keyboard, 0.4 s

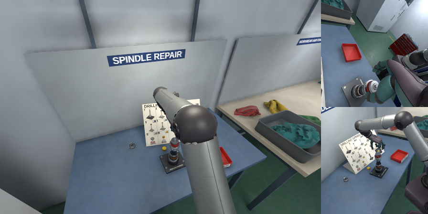R 98 526 487, 0 100 1, 76 1 -65, 62, tips 15 8 124, 24 85 125, 7 86 125, -10 40 66, -21 39 59. Base. Camera 765, 0 58 81, 100 0 0

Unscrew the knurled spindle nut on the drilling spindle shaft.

> a11 f17 s15 e5
